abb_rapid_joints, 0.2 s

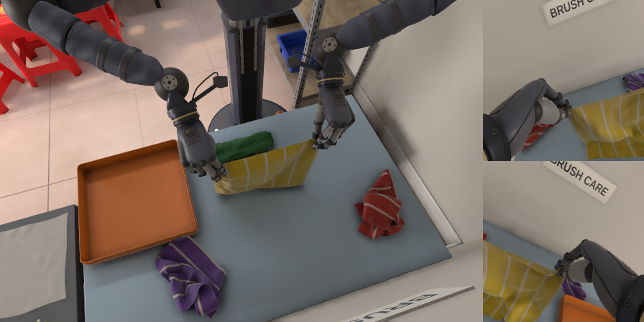R joints 100 70 -122 124 18 -43 98, 543 -256 245, 32 20 -93, 95 -5 31, 0, tips 14 41 126, 26 49 125, 9 53 127, -10 43 56, -22 42 50. L joints 97 25 -118 118 21 -70 131, 540 0 244, 32 -32 -89, -95 -11 -29, 0, tips 15 -40 125, 24 -49 125, 7 -49 126, -10 -43 56, -22 -42 51. Torso joints 767. Base. Camera 829 -262 847, -44 10 -89, 28 96 -3
T_ROB_R: MoveAbsJ [100.3,69.8,-121.7,124.0,18.3,-42.9,98.0], vmax, fine, tool0;
T_ROB_R: g_MoveTo 0.0;
T_ROB_R: Set_thumb [14.0,41.4,125.8];
T_ROB_R: Set_index [25.7,48.8,125.2];
T_ROB_R: Set_middle [8.8,53.1,126.9];
T_ROB_R: Set_ring [-9.8,43.0,55.8];
T_ROB_R: Set_little [-21.7,41.8,50.4];
T_ROB_L: MoveAbsJ [96.7,24.6,-117.5,118.1,20.8,-69.6,130.8], vmax, fine, tool0;
T_ROB_L: g_MoveTo 0.0;
T_ROB_L: Set_thumb [15.1,-39.7,125.2];
T_ROB_L: Set_index [24.5,-49.3,125.4];
T_ROB_L: Set_middle [7.1,-49.0,126.2];
T_ROB_L: Set_ring [-9.9,-42.5,55.8];
T_ROB_L: Set_little [-21.7,-41.6,50.8];
Set_torso [766.8];
Set_base [0.0,0.0,0.0];

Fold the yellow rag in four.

T_ROB_R: MoveAbsJ [97.9,66.6,-121.1,119.5,17.0,-41.2,99.9], vmax, fine, tool0;
T_ROB_R: Set_thumb [16.1,61.5,118.9];
T_ROB_R: Set_index [21.6,40.2,121.5];
T_ROB_R: Set_middle [5.9,41.7,121.4];
T_ROB_R: Set_ring [-9.9,43.2,55.8];
T_ROB_R: Set_little [-21.4,41.8,50.3];
T_ROB_L: MoveAbsJ [94.9,24.2,-117.9,113.8,19.4,-66.4,130.1], vmax, fine, tool0;
T_ROB_L: Set_thumb [16.9,-58.0,118.6];
T_ROB_L: Set_index [21.7,-41.6,122.6];
T_ROB_L: Set_middle [5.5,-40.5,121.8];
T_ROB_L: Set_ring [-10.4,-42.1,56.3];
T_ROB_L: Set_little [-21.0,-40.9,51.5];
Set_torso [764.4];
